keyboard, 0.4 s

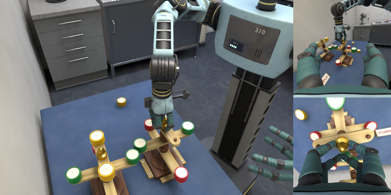R 41 577 541, 0 100 -1, 26 -1 -96, 24, tips 19 -20 131, 19 21 131, -19 5 127, -19 -6 127. L 290 476 362, -78 7 63, 63 13 77, 112, tips 19 66 131, 19 -66 131, -19 -66 131, -19 66 131. Base. Camera 808, -1 65 76, 100 1 0

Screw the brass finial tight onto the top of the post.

R> d1 s2 q7 z12 thumb 0 -19 4 index 0 25 7 middle 0 20 6 ring 0 -19 6
